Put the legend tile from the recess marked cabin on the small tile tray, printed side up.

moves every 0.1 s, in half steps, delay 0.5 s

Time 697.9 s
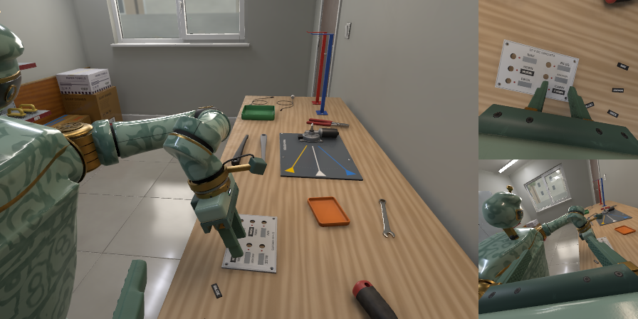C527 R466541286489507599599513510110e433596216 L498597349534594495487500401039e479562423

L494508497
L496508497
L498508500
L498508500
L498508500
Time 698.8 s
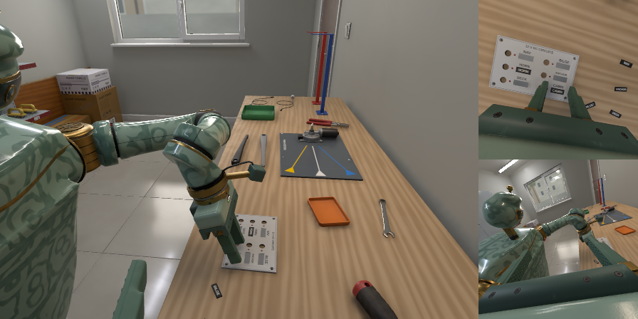C527 R466541286489507599599513510110e433596216 L497600348533594495486500401039e479564423

L498506500
L498498500
hold
hold
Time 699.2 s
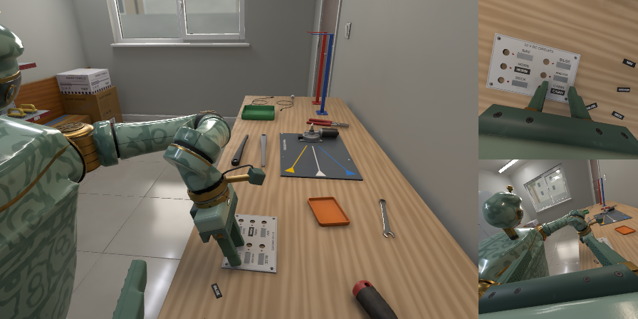C527 R466541286489507599599513510110e433596216 L497601349533594495486500401039e479565423

hold
hold
hold
L500500500500500500461
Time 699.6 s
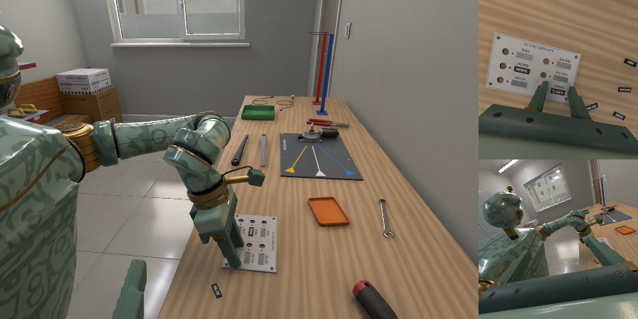C527 R466541286489507599599513510110e433596216 L497602348534594495486500401039e479565423

hold
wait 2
L498498502
L498492502
L500484500
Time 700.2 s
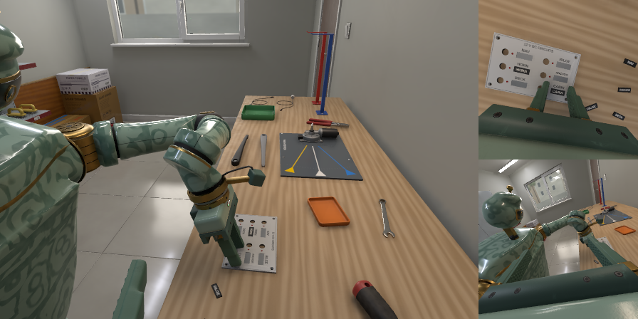C527 R466541286489507599599513510110e433596216 L497602348534594495486499401027e479565423

L500470500
L498460500
L498470500
hold
hold
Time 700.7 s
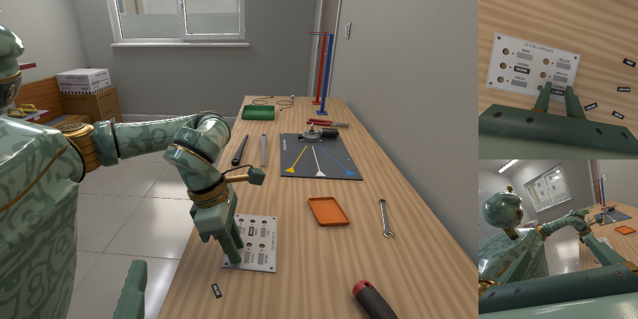C527 R466541286489507599599513510110e433596216 L497601349533594495486500401027e479565423

hold
L513488509500502498500
L529478520500506498500
L547478533498508500500
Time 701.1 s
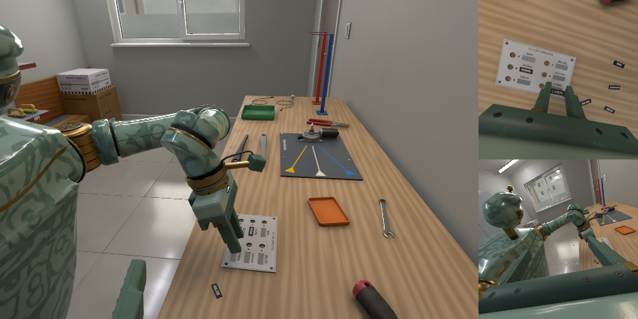C527 R466541286489507599599513510110e433596216 L497595348533594495486500401027e479561423

L561480544498508498500
L570484550499510496500
L576488551499512496500
L576494551501512496500
L576498551501510496500
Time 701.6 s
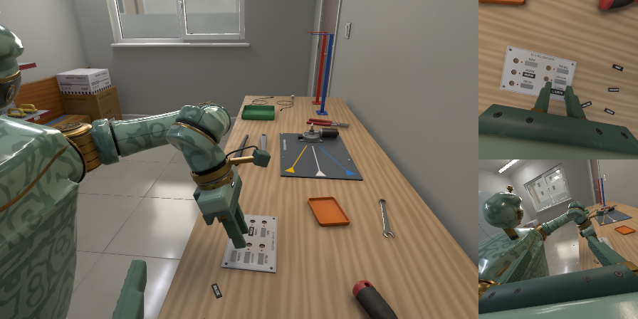C527 R466541286489507599599513510110e433596216 L500592350534594495484500401027e478559424

L575500553499510496500
L575504553499512496500
L575510553499512496500
L574516551499510496500
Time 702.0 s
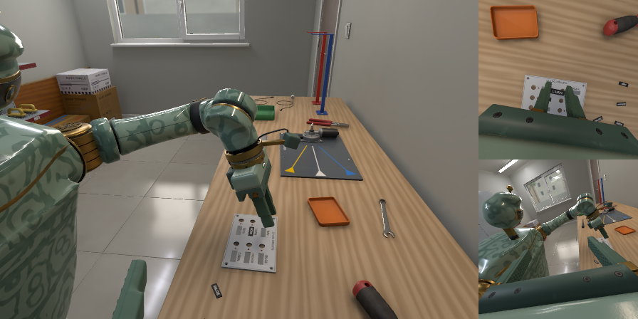C527 R466541286489507599599513510110e433596216 L515589360534593491476499403027e474559432

L565520543501508496500
L552524536501508496500
L534528525500506498500
L520526514500504498500
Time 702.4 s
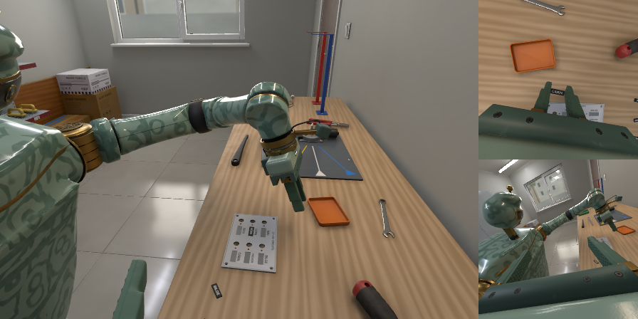C527 R466541286489507599599513510110e433596216 L532589371535593488467500405027e473561435

L509516506
hold
hold
hold
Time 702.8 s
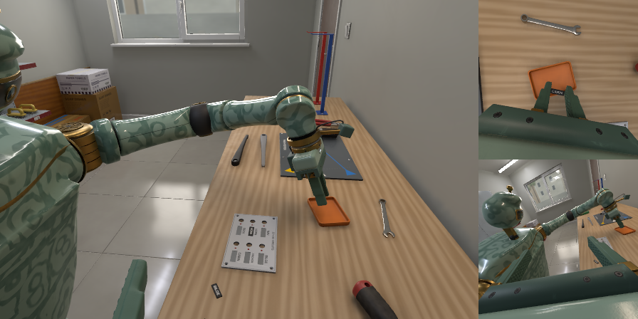C527 R466541286489507599599513510110e433596216 L548594382535592485460500408027e473564434

hold
hold
L500500498
L501504496
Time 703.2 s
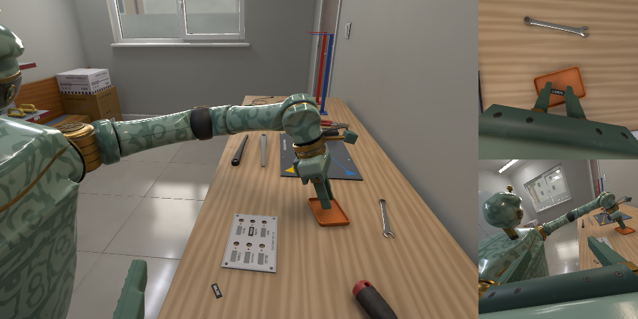C527 R466541286489507599599513510110e433596216 L550597383536592484459500409027e473565434

L501508496
L501508496
L500506498
L500506498
L498508500
L498508500
L498506500
